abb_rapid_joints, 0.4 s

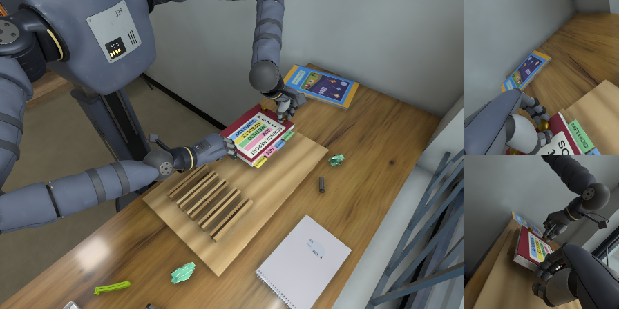R joints 64 52 -99 115 -145 5 -153, 445 -29 45, 20 46 -87, 34 80 50, 8, tips 15 35 124, 21 58 125, 4 58 125, -12 59 122, -28 61 109. L joints 92 24 -110 92 69 -100 144, 550 175 72, -1 0 -100, -27 -96 0, 14, tips 16 -31 124, 23 -59 125, 6 -60 125, -10 -42 56, -22 -42 51. Torso joints 709. Camera 714 -415 630, -33 53 -78, 87 50 -3
T_ROB_R: MoveAbsJ [64.0,52.0,-98.9,115.3,-144.8,4.9,-152.8], vmax, fine, tool0;
T_ROB_R: g_MoveTo 8.4;
T_ROB_R: Set_thumb [15.2,34.8,124.1];
T_ROB_R: Set_index [21.0,58.0,125.2];
T_ROB_R: Set_middle [4.0,58.4,125.1];
T_ROB_R: Set_ring [-12.5,59.2,121.9];
T_ROB_R: Set_little [-27.9,60.6,109.5];
T_ROB_L: MoveAbsJ [91.7,24.0,-110.2,92.2,69.0,-100.4,144.0], vmax, fine, tool0;
T_ROB_L: g_MoveTo 14.1;
T_ROB_L: Set_thumb [15.6,-30.7,124.1];
T_ROB_L: Set_index [23.5,-59.4,125.4];
T_ROB_L: Set_middle [5.9,-60.1,125.0];
T_ROB_L: Set_ring [-10.3,-42.1,56.2];
T_ROB_L: Set_little [-21.9,-41.6,51.0];
Set_torso [708.8];

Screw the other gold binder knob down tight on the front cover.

T_ROB_R: MoveAbsJ [63.9,52.0,-98.9,115.3,-144.8,5.0,-152.8], vmax, fine, tool0;
T_ROB_R: g_MoveTo 8.1;
T_ROB_R: Set_thumb [15.3,35.3,123.7];
T_ROB_R: Set_index [21.0,58.2,125.3];
T_ROB_R: Set_middle [4.0,58.7,125.2];
T_ROB_R: Set_little [-27.8,60.6,109.5];
T_ROB_L: MoveAbsJ [97.5,37.0,-118.2,110.1,49.5,-74.6,110.2], vmax, fine, tool0;
T_ROB_L: g_MoveTo 0.0;
T_ROB_L: Set_thumb [14.9,-40.4,121.2];
T_ROB_L: Set_index [22.8,-56.2,124.3];
T_ROB_L: Set_middle [5.9,-56.2,123.2];
T_ROB_L: Set_ring [-10.6,-42.0,56.2];
T_ROB_L: Set_little [-21.5,-41.6,50.9];
